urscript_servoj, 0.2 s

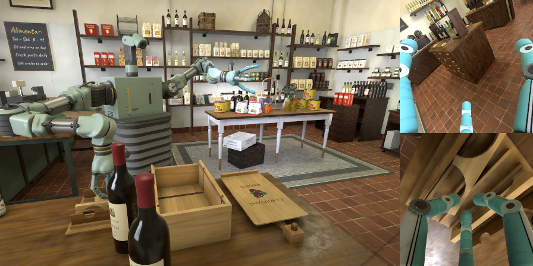R joints 73 63 -83 114 -133 104 -142, 425 -330 882, 0 0 -100, 94 -33 0, 24, tips 0 -19 146, 17 10 146, -17 10 147. L joints 19 117 -19 139 29 -65 -143, 473 479 1258, 95 31 -7, 31 -95 1, 142, tips 0 82 147, 71 -41 147, -71 -41 147. Torso joints 369. Base. Camera 1124 -564 1282, -69 67 -27, 70 72 0
servoj([1.2798, 1.0969, -1.4403, 1.9952, -2.3178, 1.8219, -2.4794]) # right
rq_move(213) # right
set_thumb([0.000, -0.019, 0.146]) # right
set_index([0.017, 0.010, 0.146]) # right
set_middle([-0.017, 0.010, 0.147]) # right
servoj([0.3355, 2.0391, -0.3315, 2.4319, 0.5123, -1.1425, -2.4993]) # left
rq_move(0) # left
set_thumb([0.000, 0.082, 0.147]) # left
set_index([0.071, -0.041, 0.147]) # left
set_middle([-0.071, -0.041, 0.147]) # left
set_torso([0.369])
set_base([0.000, 0.000, 0.0000])

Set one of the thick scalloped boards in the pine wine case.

servoj([1.2539, 1.0873, -1.4479, 1.9819, -2.3273, 1.7913, -2.4835]) # right
rq_move(212) # right
set_index([0.017, 0.011, 0.147]) # right
set_middle([-0.017, 0.009, 0.147]) # right
set_base([0.000, 0.000, -0.0001])
